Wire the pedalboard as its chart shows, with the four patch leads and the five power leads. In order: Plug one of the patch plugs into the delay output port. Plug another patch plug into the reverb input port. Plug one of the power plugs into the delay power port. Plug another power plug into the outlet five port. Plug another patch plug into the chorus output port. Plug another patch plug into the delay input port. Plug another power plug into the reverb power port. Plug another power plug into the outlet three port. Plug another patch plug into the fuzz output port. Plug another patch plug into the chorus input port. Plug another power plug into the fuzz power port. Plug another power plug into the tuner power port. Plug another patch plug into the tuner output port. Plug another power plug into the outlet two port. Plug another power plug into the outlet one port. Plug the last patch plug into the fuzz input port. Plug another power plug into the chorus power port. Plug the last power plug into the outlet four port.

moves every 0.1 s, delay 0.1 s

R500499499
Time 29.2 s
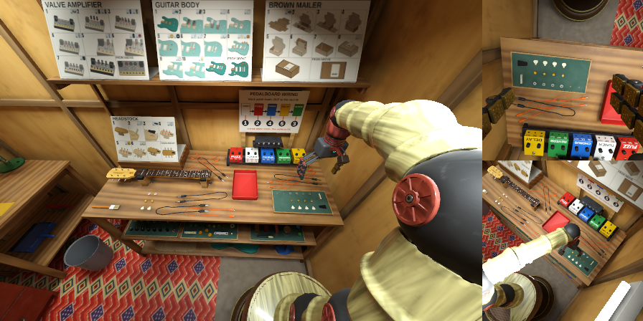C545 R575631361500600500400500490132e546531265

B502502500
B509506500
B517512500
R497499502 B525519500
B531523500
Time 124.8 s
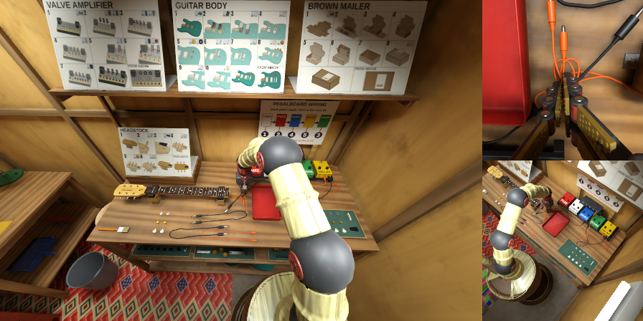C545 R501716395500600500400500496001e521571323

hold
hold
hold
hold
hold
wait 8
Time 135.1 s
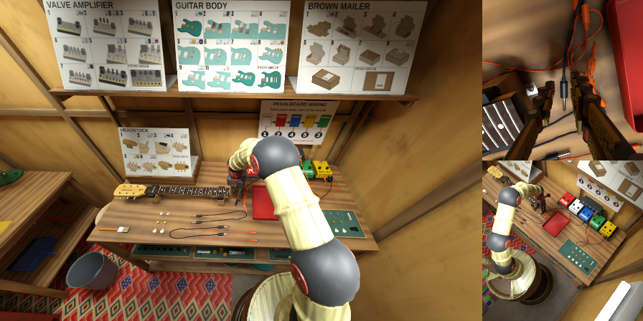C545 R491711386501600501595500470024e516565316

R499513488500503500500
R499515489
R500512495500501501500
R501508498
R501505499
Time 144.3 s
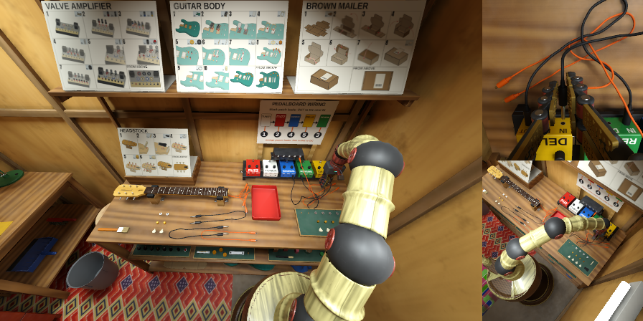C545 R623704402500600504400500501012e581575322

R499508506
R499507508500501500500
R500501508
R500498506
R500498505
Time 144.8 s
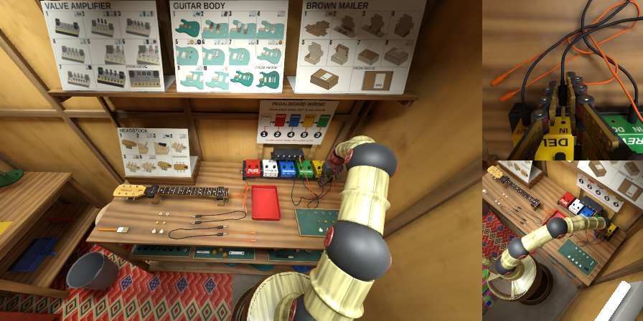C545 R623707405500600503400500502012e581578324

R500498506
R499498506
R499498504
hold
hold
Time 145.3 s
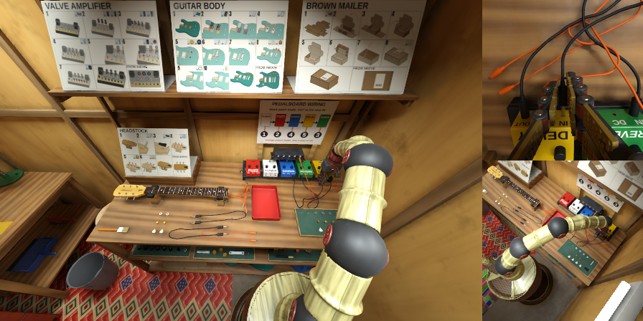C545 R623707408500600504400500502012e582580326

hold
R500498503
R500498508
R500498511
R500498513
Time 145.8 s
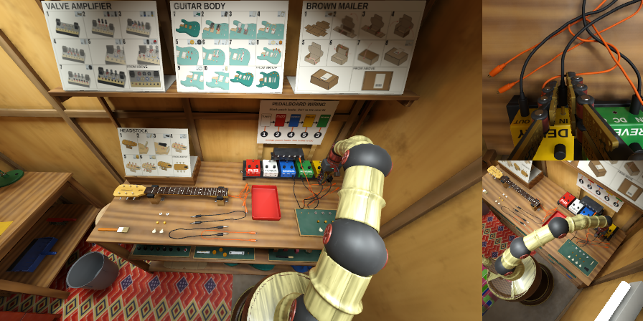C545 R623707410500600504400500502012e582582328

R500498511
R500497513
R500497514
R500497513
R500497510
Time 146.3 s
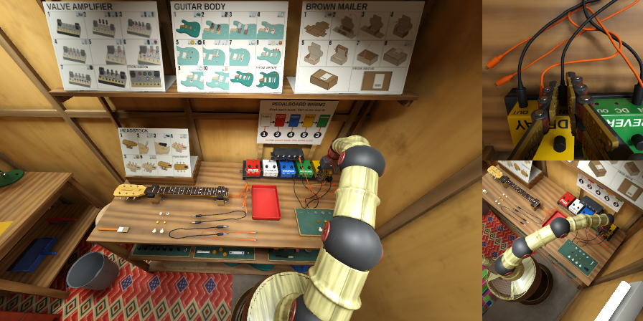C545 R623707415499600502400499502012e583586332

R500497509
R500497503
R500497498
R499497497
hold
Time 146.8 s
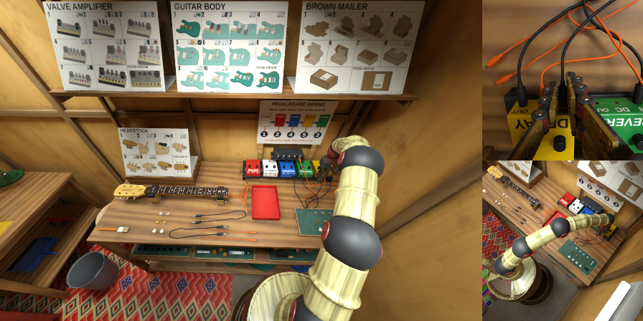C545 R623707415500600503400499502012e582585331

hold
R499497498501500500510
R499497498501500500508
hold
hold
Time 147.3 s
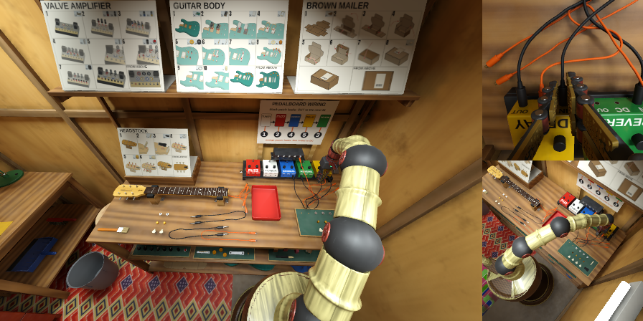C545 R623707414500600504400500502013e582584329

hold
hold
hold
hold
hold
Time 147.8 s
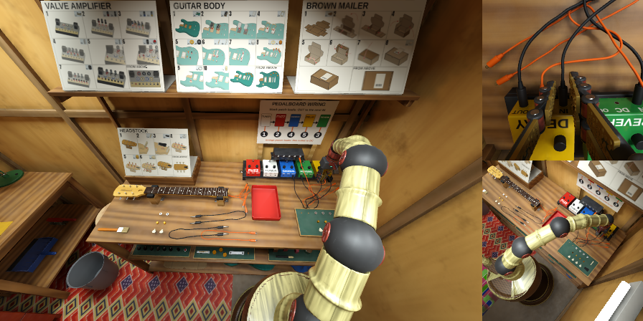C545 R623707414500600504400500502020e582584329

R499484497
R501471495500502500500
R512468491499512499500
R523476487499523500500
R531487490499531501500
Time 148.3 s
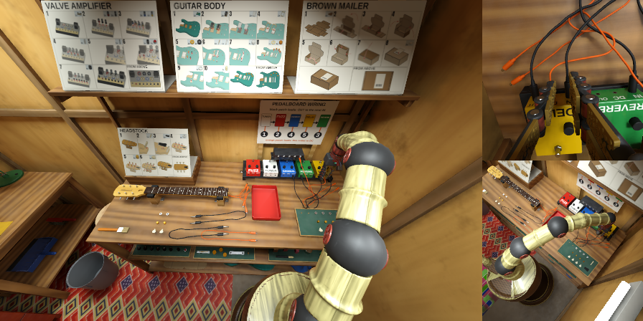C545 R626698412501600503400500510020e582579326

R533496493499536501500
R533503495498537500500
R532502496499536500500
R530501496499532500500
R528502495500526500500
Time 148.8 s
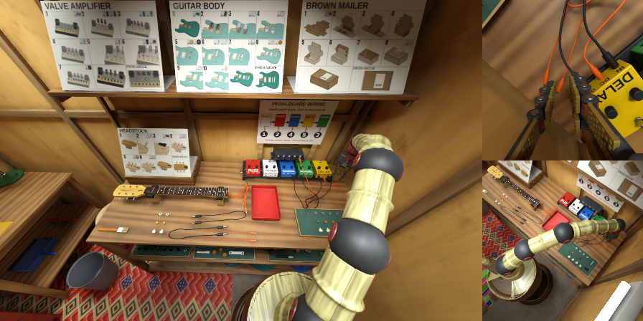C545 R645697408500600501431500573020e590584326

R522501496500517500500
R515501497500509500500
R509499498
R506499498
hold
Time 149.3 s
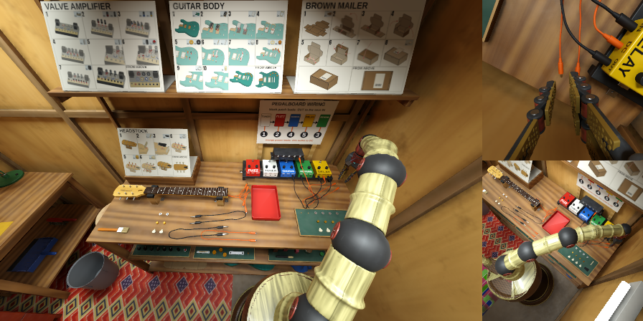C545 R654698407500600500449500586020e597590326

hold
R499498499
hold
R498500498500500500505
R493512495
R489525492
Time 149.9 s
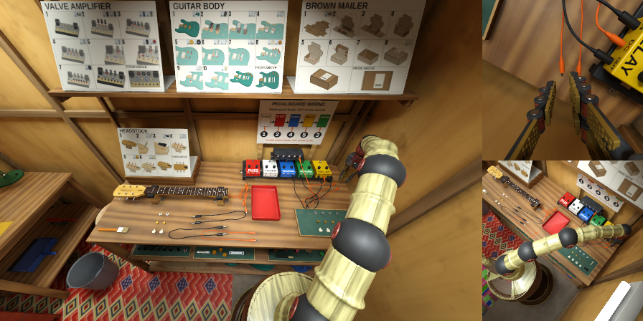C545 R655699407500600500449500586020e597591326

R488533491
R491534493
R495529495
R498520498
R499511499
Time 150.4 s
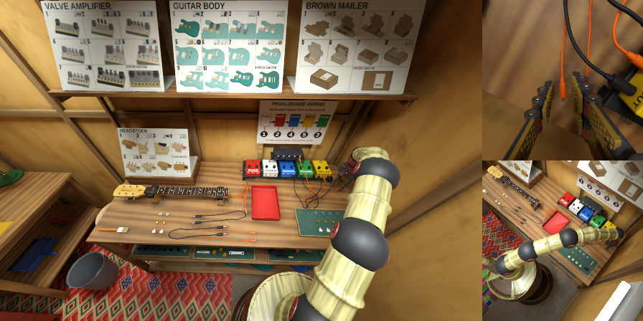C545 R651717404500600500449500586025e597595328

R499507498
R499502498
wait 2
R499499499500500500490
R499499499500500500490
R499499499500500500490
hold
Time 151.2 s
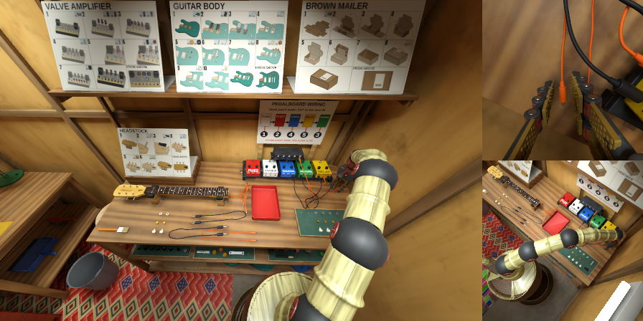C545 R651720404500600500449500586025e598598329

hold
R499499499500500500476
hold
hold
hold
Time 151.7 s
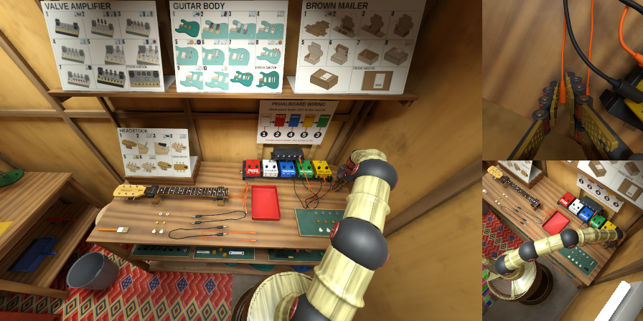C545 R651720404500600500449500586010e598598329

hold
hold
hold
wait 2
R499481498
R497463498500498499500
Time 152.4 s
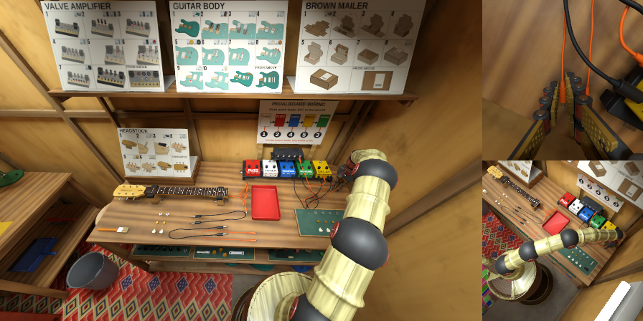C545 R651720404500600500449500586009e598598329

R493450498501489499500
R485451497500479500500
R471463500500469500500
R456480502500461499500
R447496504500458499500
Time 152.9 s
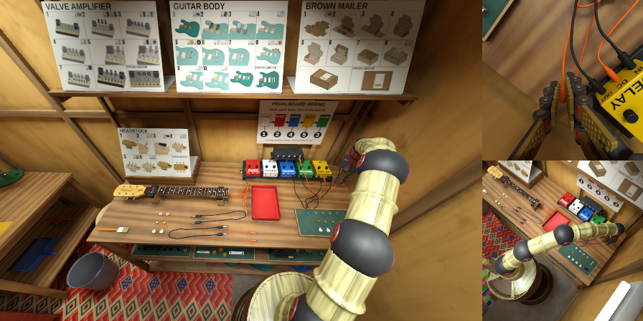C545 R644699404501600502426499567009e591582324

R446503505501460500500
R446509504501466500500
R448511504501474501500
R455509504500486501500
R465505503
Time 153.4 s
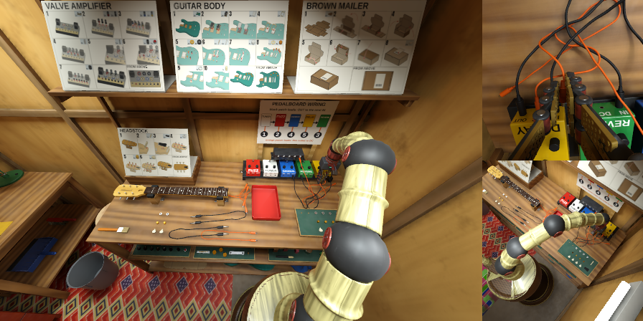C545 R616702407501600503400501506009e577575324

R475502501
R483501500
R490499500501500500500
R493499500
hold
